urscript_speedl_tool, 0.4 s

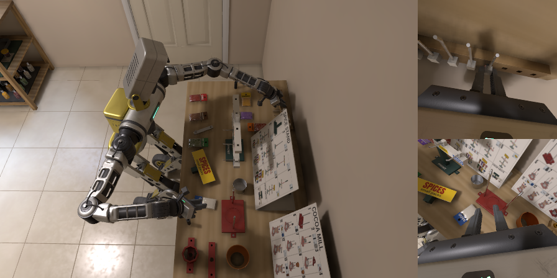R -76 1185 443, 67 66 34, 67 -34 -66, 26. L 390 1358 1114, 67 74 5, -8 0 100, 15. Base. Camera 1402, -3 84 54, 100 4 0

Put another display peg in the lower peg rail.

speedl(in_tool([0.000, 0.000, 0.000, 0.00, 0.00, 0.00]), a=5) # right
rq_move(194) # right
speedl(in_tool([-0.104, -0.004, -0.137, 0.00, 0.00, 0.00]), a=5) # left
rq_move(255) # left
set_base([0.000, 0.000, 0.000])
